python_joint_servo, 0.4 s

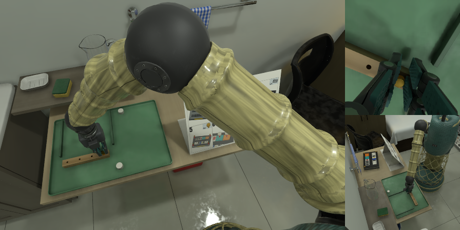R joints 128 -11 6 89 3 -38 43, 811 -57 45, -1 0 -100, -54 -84 0, 14. Torso joints 562. Base. Camera 367 64 800, 31 -47 -82, -83 -55 0
arm.servo_j([2.230, -0.194, 0.110, 1.554, 0.057, -0.671, 0.745])
arm.gripper.move(0.014)
torso.move(0.562)
base.move(0.000, 0.000, 0.000)

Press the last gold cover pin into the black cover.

arm.servo_j([2.262, -0.183, 0.112, 1.569, 0.052, -0.688, 0.732])
arm.gripper.move(0.007)
